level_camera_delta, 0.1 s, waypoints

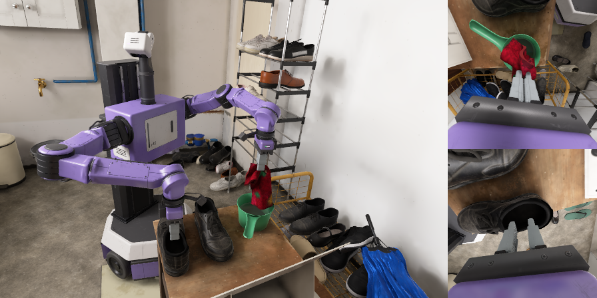R -124 646 689, 0 100 0, 25 0 -97, 25. L 173 504 915, 0 100 0, -14 0 99, 6. Base. Camera 1277, 3 43 90, 100 -6 0

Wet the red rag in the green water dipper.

R501500499500499500500 L500500500499499501499 B500500499
